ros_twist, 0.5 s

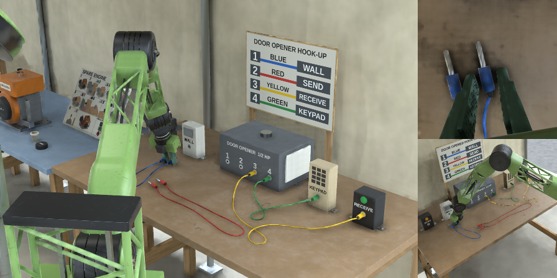R 1034 20 802, 35 -13 -93, -34 -94 0, 24. Base. Camera -1322 -486 1880, 92 14 -38, 14 -99 -2

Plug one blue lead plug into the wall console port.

twist: {linear: {x: -0.001, y: 0.001, z: 0.000}, angular: {x: 0.01, y: 0.00, z: 0.00}}
gripper: {position: 0.000}
cmd_vel: {linear: {x: 0.000, y: 0.000}, angular: {z: 0.000}}
